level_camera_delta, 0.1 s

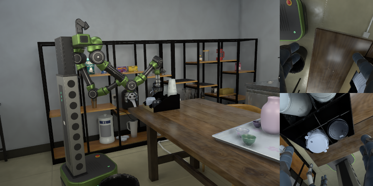R 160 262 2022, 0 100 0, -1 0 -100, 126, tips 0 -75 146, 12 74 147, -12 74 147. L -104 432 2100, 0 100 0, 87 0 49, 104, tips 0 61 146, 12 -60 147, -12 -60 146. Base. Camera 1276, -1 17 99, 100 5 0

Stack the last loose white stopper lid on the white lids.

done
